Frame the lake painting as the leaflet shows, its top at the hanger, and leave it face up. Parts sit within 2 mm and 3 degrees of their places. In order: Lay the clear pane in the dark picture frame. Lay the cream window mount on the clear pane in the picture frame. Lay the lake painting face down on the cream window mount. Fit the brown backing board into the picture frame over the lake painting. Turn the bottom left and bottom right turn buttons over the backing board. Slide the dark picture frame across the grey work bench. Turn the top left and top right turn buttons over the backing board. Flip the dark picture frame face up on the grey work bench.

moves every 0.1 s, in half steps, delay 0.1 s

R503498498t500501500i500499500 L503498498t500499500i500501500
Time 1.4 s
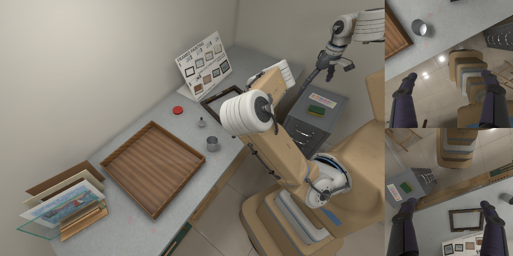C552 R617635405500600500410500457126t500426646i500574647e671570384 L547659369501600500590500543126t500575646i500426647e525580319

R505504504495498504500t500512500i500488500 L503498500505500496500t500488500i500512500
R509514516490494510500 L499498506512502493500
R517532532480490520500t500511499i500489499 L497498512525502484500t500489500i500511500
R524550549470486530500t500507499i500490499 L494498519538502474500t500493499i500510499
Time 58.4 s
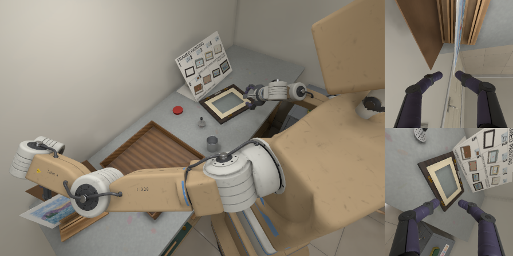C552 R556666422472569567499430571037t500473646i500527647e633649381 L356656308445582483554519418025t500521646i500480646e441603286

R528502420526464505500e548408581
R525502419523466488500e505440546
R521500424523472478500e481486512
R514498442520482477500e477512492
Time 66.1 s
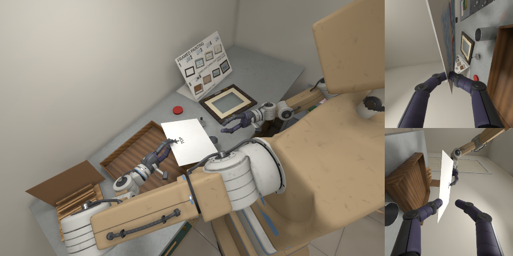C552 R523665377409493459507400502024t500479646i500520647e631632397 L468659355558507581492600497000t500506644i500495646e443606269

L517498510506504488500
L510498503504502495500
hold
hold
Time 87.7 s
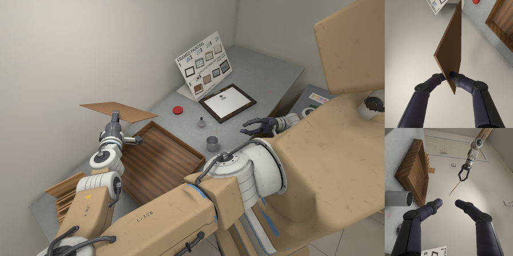C552 R545668377403487481513401498024t500479646i500520646e649663351 L427622361485525596474592471000t500508644i500495646e452579247

L580518540504548465500
L580516538505548466500
L581518535508548467500
L582524534510550470500
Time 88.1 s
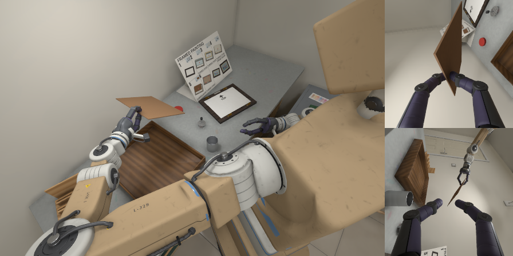C552 R545668377403487481513401498024t500479646i500520646e649663351 L443626369520522595488597480000t500508644i500495646e448585254

L581530529514548475500
L584542522516548481500
L585556517515550486500
L577560513512548493500
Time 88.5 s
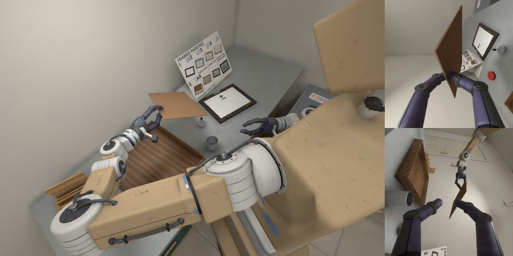C552 R545668377403487481513401498024t500479646i500520646e650663351 L461634376557507582502600491000t500508644i500495646e442599269

L572560509512544496500
L562556506509538498500
L551550502504532502500i500540468
L546546501504530505500
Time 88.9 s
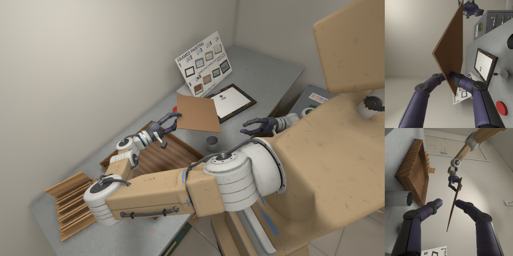C552 R545668377403487481513401498024t500479646i500520646e650663351 L476647378580498560504600498000t500508644i500495646e443613286

L546544501504530505500
L538536501504524505500
L530528500501518504500
R502496499 L519514498500510503500
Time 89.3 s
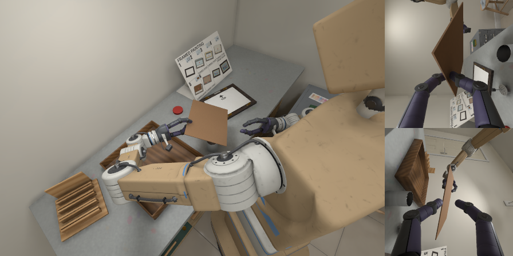C552 R545668377403487481513401498024t500479646i500520646e650663351 L486658378591499540500600500000t500508644i500495646e447619301

L509504498
hold
hold
hold
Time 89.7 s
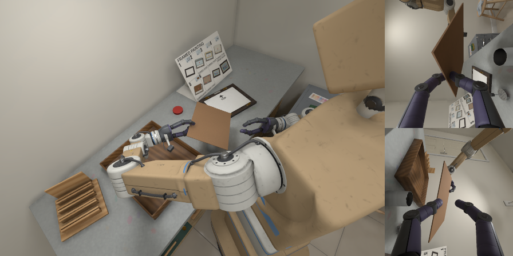C552 R545668377403487481513401498024t500479646i500520646e649663351 L487660378593500538500600500000t500508644i500495646e447620302

hold
hold
L502498499
hold
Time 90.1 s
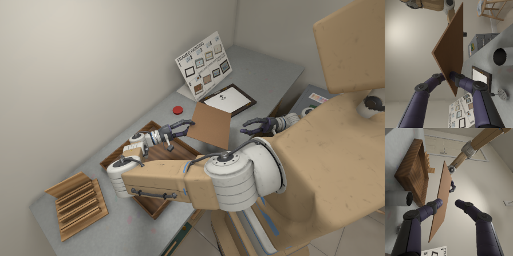C552 R545668377403487481513401498024t500479646i500520646e649663351 L487660378593501538500600500000t500508644i500495646e447620302

L502496499502502499500
hold
L504496499
R499500498501500502500
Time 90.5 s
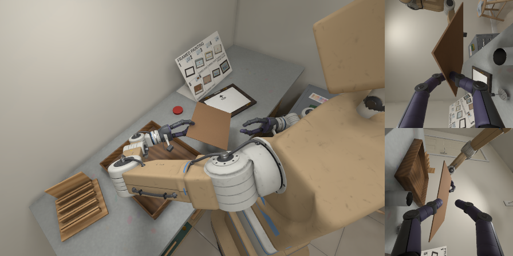C552 R545668377403487481513401498024t500479646i500520646e649663351 L487660378593500537500600500000t500508644i500495646e448620303

R490508500498498507500
R480518503495498514500 Lt500475485i500540467
R465528503491498522500
R458532504490498523500
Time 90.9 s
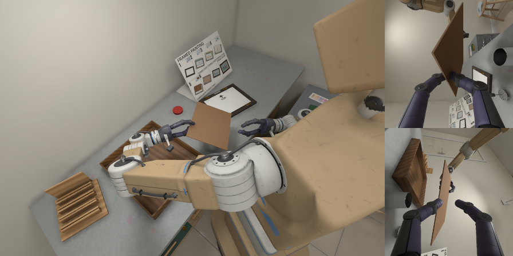C552 R542670377404482481519402499024t500479646i500520646e646663354 L487660378593500537500600500000t500508644i500495646e448620303

R459526505490498520500
R463518507494500515500
R472504509
R475494506
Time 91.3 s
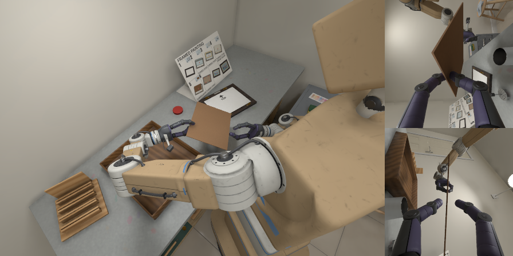C552 R533675379408466481534406506024t500479646i500520646e630657367 L487660378593500537500600500000t500508644i500495646e448620303

R481490504
R487494502
hold
hold
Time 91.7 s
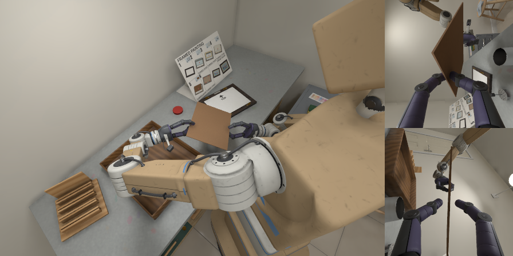C552 R529675380408465481534406506024t500479646i500520646e625655370 L487660378593500537500600500000t500508644i500495646e448620303

hold
R503496498t500503499i500498500
Rt500506499i500496500
Rt500506500
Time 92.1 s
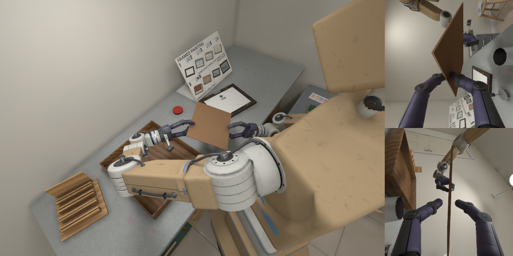C552 R528675380408466482534406506024t500480646i500520646e625655370 L487660378593500537500600500000t500508644i500495646e448620303

Ri500496500
Rt500504500i500496500
Rt500505500i500496500
Rt500505500i500495500
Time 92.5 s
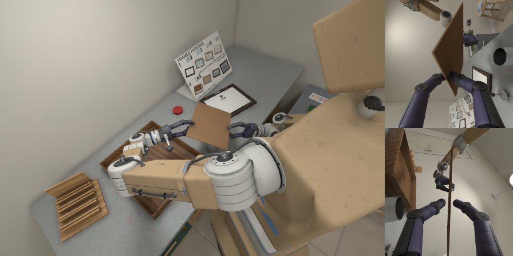C552 R528675380408466482534406506013t500486646i500515646e625655370 L487660378593500537500600500000t500508644i500495646e448620303

Rt500505500i500495500
Rt500505500i500495500
Rt500505500i500495500
Ri500498500
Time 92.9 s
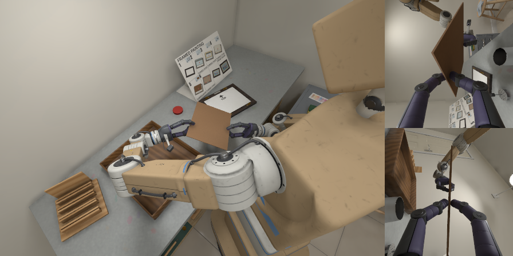C552 R528675380408466482534406506002t500492646i500510647e625655370 L487660378593500537500600500000t500508644i500495646e448620303

Rt500508496i500487494
Rt500518489i500471483
Rt500527480i500459469 Li500541466
Rt500527481i500459469
Rt500527481 Lt500477487i500538470
R504496499t500527482 L500500497t500489495i500519489
L499504498t500501500i500499500
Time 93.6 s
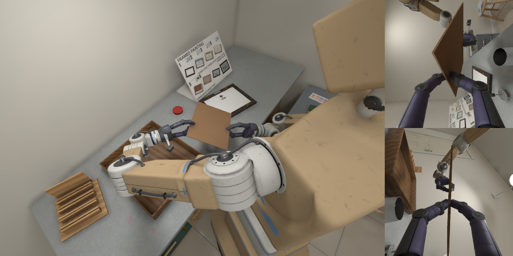C552 R528674380408466482534406506000t500496645i500508646e625655370 L487660378593500537500600500000t500508644i500495646e448620303

L496510498t500503500i500498500
L490514497t500504500i500496500
L478510501t500512500i500486500
L465500506t500514500i500486500
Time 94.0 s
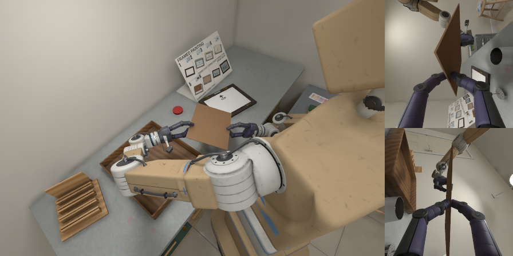C552 R528675380408466482533406506000t500496645i500508646e625655370 L485662378593500537500600501003t500512645i500492646e449622304

R500496503502500499500 L461498514497494502500t500511501i500489501
R496496508503500498500 L468502521493486508500t500504501
R480494530507502490500 L491516524488474514500t500498501i500499500
R463494557513504480500 L514530522480462520500t500496500
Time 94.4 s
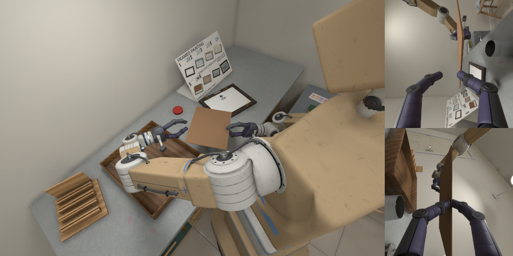C552 R527675381407467481532406505000t500496644i500509646e625654370 L477664381591503541498600498029t500525646i500480647e450623307

R452492580517506475500 L531536505475454526500t500497500e461444434
R451492591517508475500t500525483i500458468 L537538480471454531500e464434425
R453492595514512475500 L538530454469456533500e473440420
R457492599513516473500 L541522432470460537500e482444416
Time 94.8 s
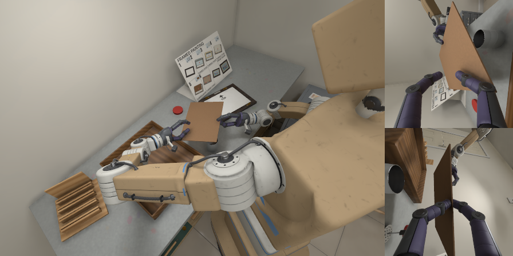C552 R516674399402486483515401493000t500497644i500509646e614642382 L482673382569530565482595475025t500521646i500480646e442610289

R461494601513522473500 L536510431477470532500
R468492604511526474500e461454514 L524500445484482522500
R479494603508534477500e492484509 L513498470491492512500
R491494602504542479500e511506504 L507496490496498505500
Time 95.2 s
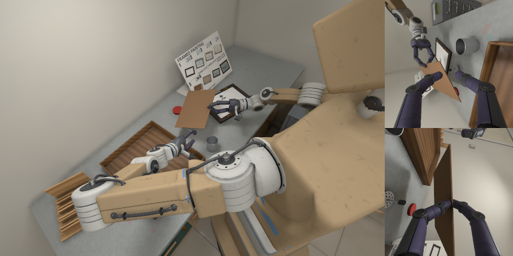C552 R508674418400504495497401485000t500497644i500509646e607633386 L488676371549551571472586458025t500521646i500480646e441604279

R508498578499544486500e538544487
R527498550497544492500t500524485i500457467e557576463
R544496532495544496500e555580447
R562502509491546502500e550582423
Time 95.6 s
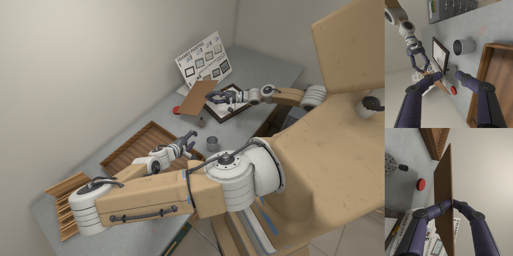C552 R508675436404515524482403487000t500497644i500509646e614641383 L488676370547553570470585456025t500521646i500480646e441603278

R579514489486550508500e550586396 L502498499
R589524472484546512500
R587530463484542515500
R574530462486534515500
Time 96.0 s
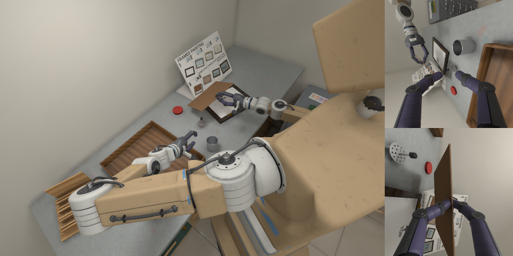C552 R523677436416517552483402503000t500496644i500509646e626658364 L488676370547553570470585456025t500521646i500480646e441603278

R564528465490528513500
R549522471493520510500
R534514479494514509500
R522506486
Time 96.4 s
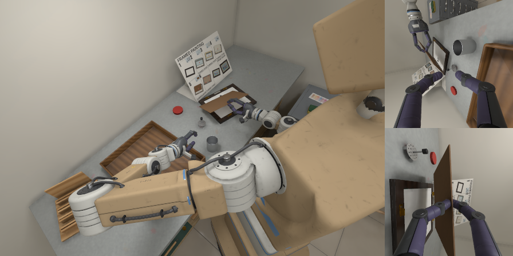C552 R537684430427516567493401515000t500496644i500509646e631663347 L488676370547553570470585456025t500521646i500480646e441603278

R511502492500504503500
hold
Ri500457465
hold
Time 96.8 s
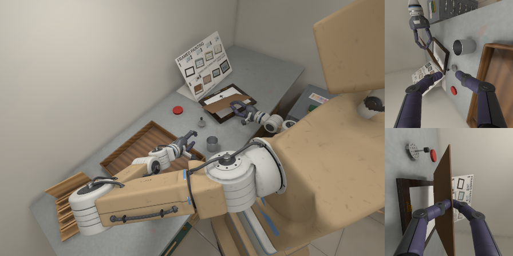C552 R539685429429515569496402517000t500496644i500509646e632664344 L488676370547553570470585456025t500521646i500480646e441603278

hold
B501498501
B504490506
B508477514
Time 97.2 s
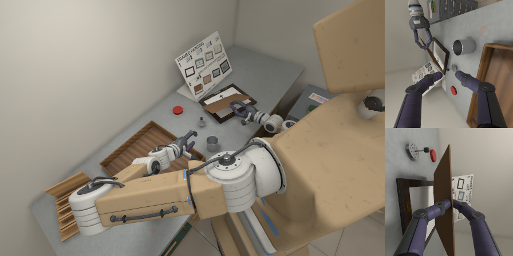C552 R539685429429515569496401517000t500496644i500509646e632664344 L488676370547553571470585456025t500521646i500480646e441603278

B513464522
B517455529
B520447533
B521444534
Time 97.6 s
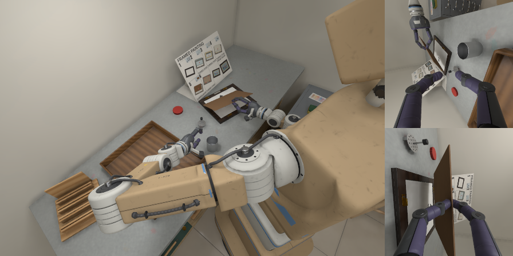C552 R543685436425515565495401516000t500496644i500509646e641664358 L496676374543553573473585454025t500521646i500480646e454604280

Rt500523486 B520445534
B519448533
B516457527
B513466521
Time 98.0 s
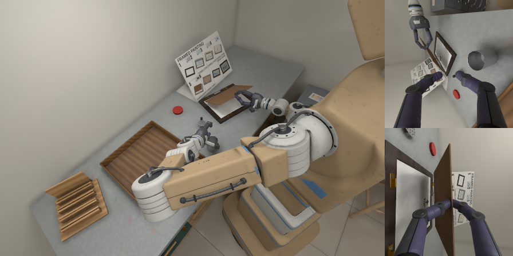C552 R549685450419515556493402516000t500496644i500509646e655664384 L508676383534553577478585452025t500521646i500480646e480603285

B507479512
hold
hold
hold
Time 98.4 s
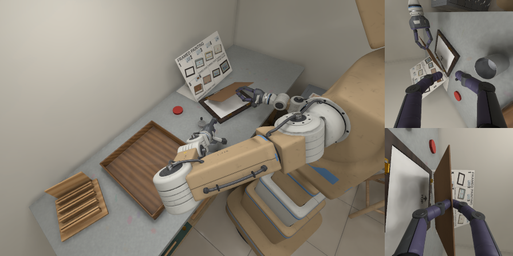C552 R551685454417515553493402516000t500496644i500509646e658664389 L512676387532553578479585451025t500521646i500480646e485603286

hold
Ri500456464
hold
hold
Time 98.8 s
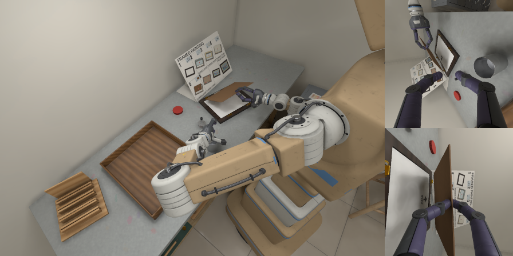C552 R550685454417515554492402516000t500496644i500509646e658664389 L512676386532553578480585451025t500521646i500480646e484603287

hold
R500506500
R498516504498502501500
R496526508498504501500
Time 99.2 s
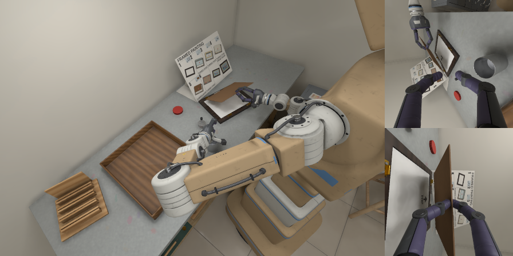C552 R550685454417515554493401515000t500496644i500509646e657664390 L512676386532553578480585451025t500521646i500480646e484603287

R495530506500504503500
R495526504
R498516501
R497508500
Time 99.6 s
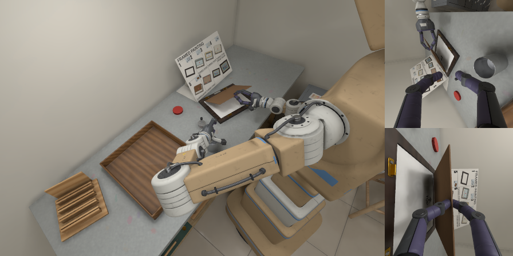C552 R548692455418514555494402517000t500496644i500509646e653663391 L512676386532553578480585451025t500521646i500480646e484603287

R495502496
R496500495495500496500
R499500496491500494500
R503502498487498490500
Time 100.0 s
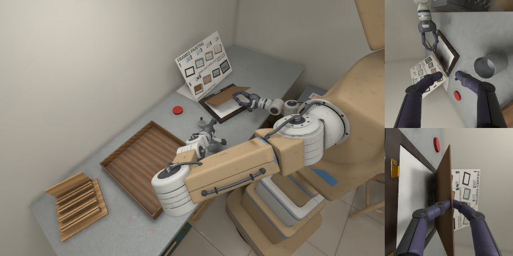C552 R547694455418517555493402519000t500496644i500509646e652662391 L512676386532553578480585451025t500521646i500480646e484603287

R504502499484498485500
R507504500481498484500
R507504500481496484500
R506506501482496486500
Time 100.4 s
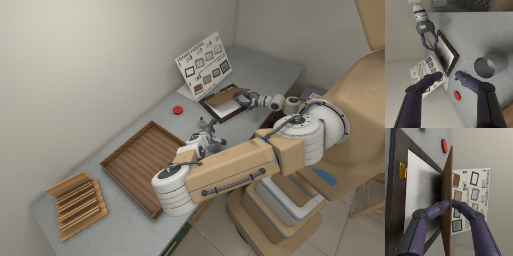C552 R548695454420530552484406529000t500495645i500508646e653663391 L512676386532553578480585451025t500521646i500480646e484603287

R506508501483498488500
R507514500486500488500
R507518500488500491500
R508522497490500493500
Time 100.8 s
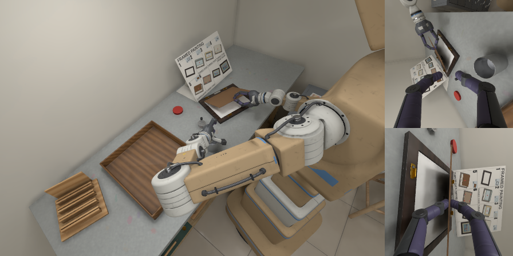C552 R549699454423545546473413541000t500494645i500507645e652662393 L512676386532553578480585451025t500521646i500480646e484603287

R506524495491500494500
R506518495492500496500
R505512496493500498500t500527484i500460467
R503506498496500498500
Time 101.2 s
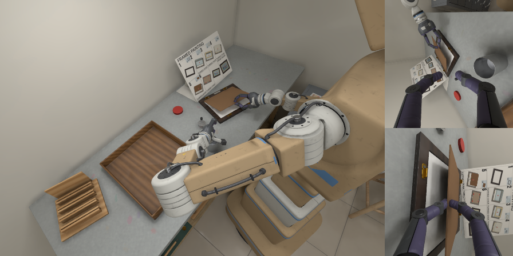C552 R550703453425550543470416546000t500493646i500506645e651662393 L512676386532553578480585451025t500521646i500480646e484603287

R502502499
Rt500528482
hold
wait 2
Re507500520
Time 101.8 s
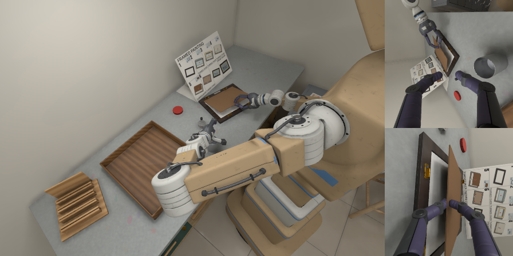C552 R550704453425551542470417546000t500493646i500506645e651662393 L512676386532553578480585451025t500521646i500480646e484603287

Re513500530
R501498502496500498500t500515492i500477486 Lt500504500i500496500
R501498504491500494500t500501500i500499500
R499498506483500490500t500498500i500502500
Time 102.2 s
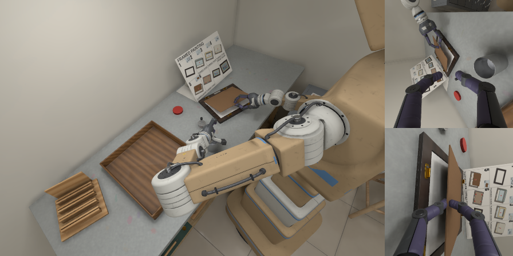C552 R550704453425551542469417547000t500493646i500506645e653662397 L512676386532553578480585451026t500522646i500479646e484604287

R497496510475500486500t500496499i500504500
R495494514472500483500t500489499i500511501
R496498511471500481500t500480499i500523501
R498502507472500483500t500480498i500517501
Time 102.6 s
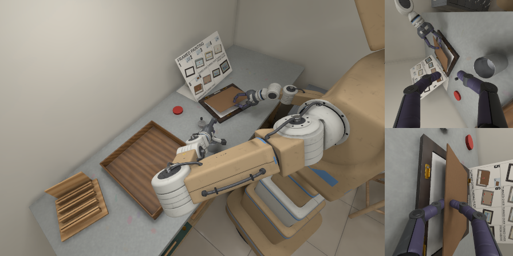C552 R549705455432566532461431560012t500484646i500513645e646659402 L512676386532553578480585451033t500525646i500476646e484604287

R499506506475500483500t500484498i500510501e463472537
R498506504476498485500 L505502506497498500500
R499508506478500487500t500497499e467468542 L509510518491496502500
R500508503480500487500t500501500 L515522536484492502500
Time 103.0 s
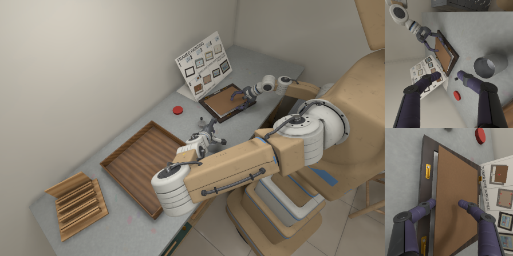C552 R548707456439577520454446570045t500465645i500527647e641655408 L512676386532554578480584450033t500525646i500476646e484604287

R504508502480500487500t500502501 L521536559474488502500
R505504496486500491500t500502502 L526544575470482503500
R507502492491500494500t500502502 L532546583468478504500
R510500487t500501502 L538542584471474504500
